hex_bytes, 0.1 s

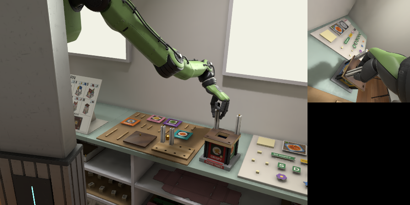R 295 497 1166, -12 98 -16, 83 1 -56, 6, tips 15 32 125, 15 61 126, 7 44 65, -10 41 62. Base. Camera 685, 0 35 94, 100 -1 0

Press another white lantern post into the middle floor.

8077FD7B0800800800FFF800800800800800800800800800800800800800800800
